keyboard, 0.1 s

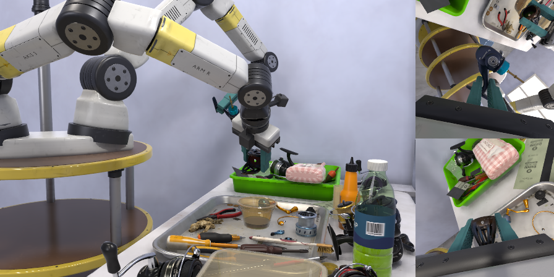R 129 176 980, 11 74 67, 74 38 -55, 45. L 46 43 1213, -59 58 -56, 9 -65 -76, 13. Camera 314, 0 12 99, 100 -1 0

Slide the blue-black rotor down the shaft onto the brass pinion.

R> a5 r14 w6 i4 e4 j6 x10 L> x13
